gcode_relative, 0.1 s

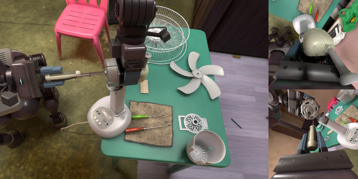R 458 336 1024, 21 98 -5, 63 -17 -76, 25. L 532 515 1053, 20 -12 -97, 96 -19 22, 74. Camera 788 368 1447, -42 30 -86, 43 90 10

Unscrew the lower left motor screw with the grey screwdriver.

T1 G91 G1 X0.2 Y2.4 Z0.1 A0.0 B0.0 C0.0 S0.0
T2 G91 G1 X-0.2 Y-1.1 Z0.0 A-0.2 B0.2 C0.0 S65.0
